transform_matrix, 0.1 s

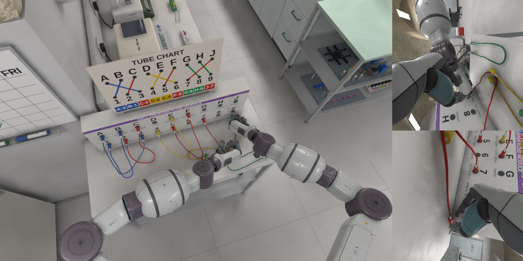R 943 -351 911, 75 -42 -50, 51 86 5, 7, tips 22 39 153, 24 78 155, 9 54 93. L 788 -214 1011, 82 -25 -51, 26 96 -6, 8, tips 21 -38 153, 23 -78 155, 8 -54 93. Base. Camera 427 47 2002, 42 -13 -90, -29 -96 0
right matrix: -0.413 0.510 0.755 0.943 0.294 0.859 -0.420 -0.351 -0.862 0.049 -0.504 0.911; gripper: 0.007; thumb: 0.022 0.039 0.153; index: 0.024 0.078 0.155; middle: 0.009 0.054 0.093
left matrix: -0.503 0.257 0.825 0.788 0.083 0.965 -0.250 -0.214 -0.860 -0.058 -0.507 1.011; gripper: 0.008; thumb: 0.021 -0.038 0.153; index: 0.023 -0.078 0.155; middle: 0.008 -0.054 0.093
base: 0.000 0.000 0.000

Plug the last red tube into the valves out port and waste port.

right matrix: -0.412 0.510 0.755 0.943 0.294 0.859 -0.420 -0.351 -0.863 0.049 -0.503 0.905
left index: 0.023 -0.079 0.155
